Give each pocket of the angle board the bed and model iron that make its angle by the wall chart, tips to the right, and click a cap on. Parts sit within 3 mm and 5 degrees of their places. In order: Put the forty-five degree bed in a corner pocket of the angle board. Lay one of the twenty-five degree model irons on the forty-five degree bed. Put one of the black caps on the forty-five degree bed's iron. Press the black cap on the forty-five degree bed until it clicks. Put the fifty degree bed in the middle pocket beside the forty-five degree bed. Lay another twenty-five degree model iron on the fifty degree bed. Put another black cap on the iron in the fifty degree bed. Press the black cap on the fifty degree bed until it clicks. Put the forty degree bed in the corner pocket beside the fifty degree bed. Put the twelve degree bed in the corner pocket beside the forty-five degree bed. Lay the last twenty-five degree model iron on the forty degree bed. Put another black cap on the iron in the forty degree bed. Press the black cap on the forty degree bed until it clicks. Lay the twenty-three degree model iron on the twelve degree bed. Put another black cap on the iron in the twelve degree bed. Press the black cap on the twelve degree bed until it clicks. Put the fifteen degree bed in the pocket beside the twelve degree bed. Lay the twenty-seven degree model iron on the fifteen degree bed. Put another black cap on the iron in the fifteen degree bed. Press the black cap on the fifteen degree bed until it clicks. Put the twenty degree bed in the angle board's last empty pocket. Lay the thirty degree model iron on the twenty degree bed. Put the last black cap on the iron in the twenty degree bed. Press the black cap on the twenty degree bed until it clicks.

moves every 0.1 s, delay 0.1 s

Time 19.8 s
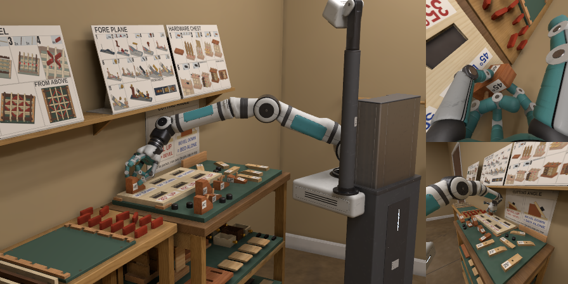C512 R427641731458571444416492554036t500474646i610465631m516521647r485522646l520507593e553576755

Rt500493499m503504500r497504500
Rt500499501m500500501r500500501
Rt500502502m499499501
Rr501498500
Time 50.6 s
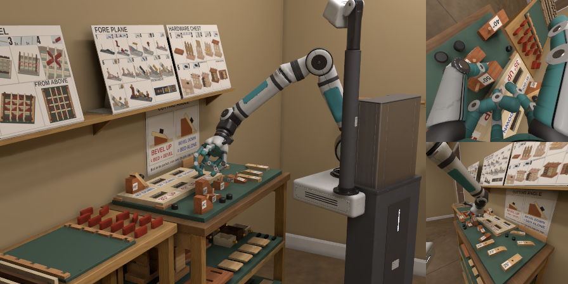C512 R492632730459569440415495553043t500461646i610465631m515520647r485520647l520507593e601531753

hold
R500504500
R499511499500499500500
R499518499
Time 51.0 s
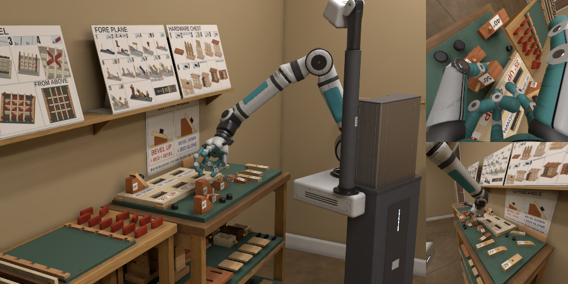C512 R492633730459569440415495553043t500461646i610465631m515520647r485520647l520507593e601531753

R500521500
R501521500
R502518500500500500500
R503513499
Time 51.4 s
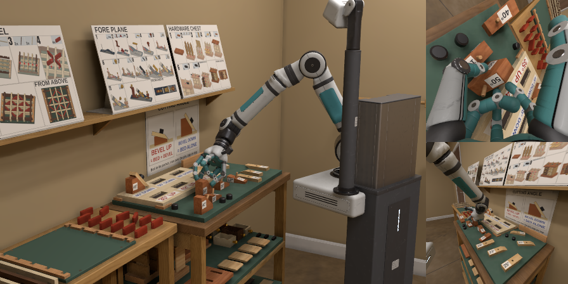C512 R492642730459569440415495552043t500461646i610465631m515520647r485520647l520507593e595534754

R504508499
R503503499
hold
Rl499499502
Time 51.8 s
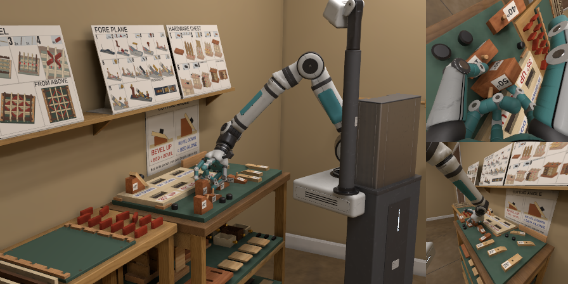C512 R492645730459569440415495552043t500461646i610465631m515520647r485520647l520507592e593535754

Rl499498503
Rt500509500l499498504
Rt500513501l499498505
Rt500513501l498498506
Rt500510500l498499506
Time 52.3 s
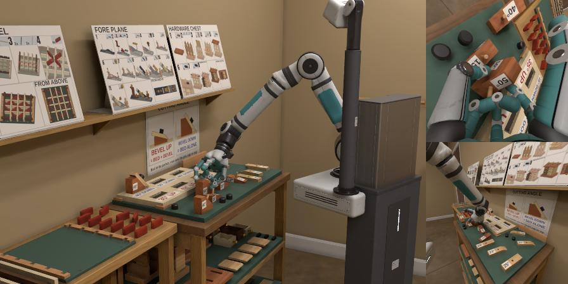C512 R492645730459569440415495552037t500470647i610465631m515520647r485520647l520506593e593535754

Rt500510499l498500506
Rt500513497l498501504
Rt500515495l498502503
Rt500516493m499498500r501500500l498502501
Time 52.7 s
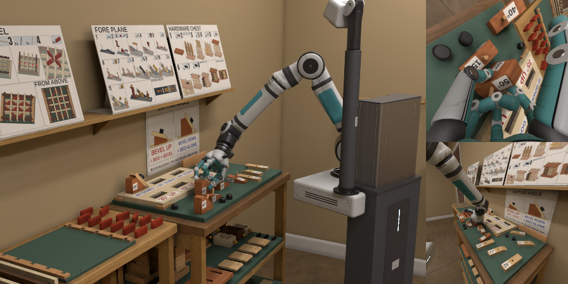C512 R493645730460569440415495552034t500476648i610465631m515521647r485520647l520506595e593534754

Rt500515491m499496499r501498499l498502499
Rt500513490m499492498r502496498l499500498
hold
Rt500494501m500492497r500492498l502497499
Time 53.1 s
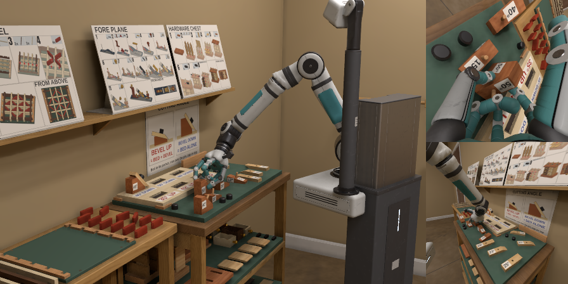C512 R492645730459569440415495552034t500481645i610465631m515524648r486524647l518508593e593535754

Rt500491504m499488496r499489497l502498500
Rt500490506m498485495r499486497
R501496500m497487495r499487497l501500502
R502493500t500502502m496491496l500501503
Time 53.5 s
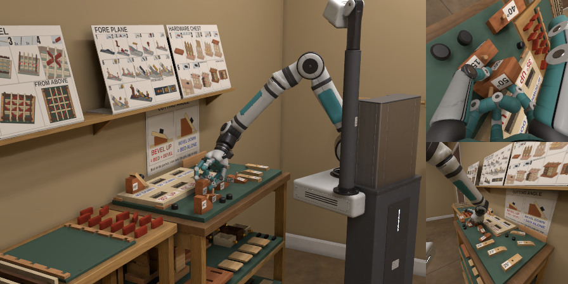C512 R492645730459569440415495552033t500470650i610465631m515515645r486516646l521506592e593535754

R501489499t500512497m496499499r499498500
R501486500
R501487500t500513493m502511504r502512502l499500499
R502490500t500512493m504513504r504514501
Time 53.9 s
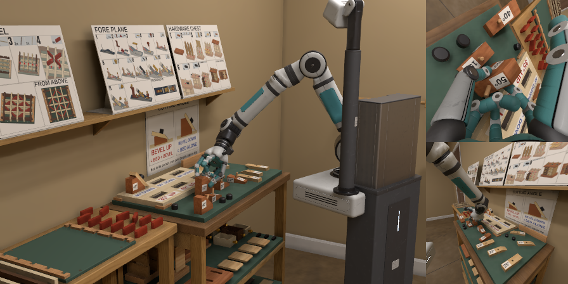C512 R492641730459569440415495552031t500471651i610465631m512516645r483514646l521507594e595533754

R501493500t500511492m505512503r504513500
Rt500511491m505508501r504509499
R501498500t500507494m504499499r502501498
Rt500501499m499493498r500491498
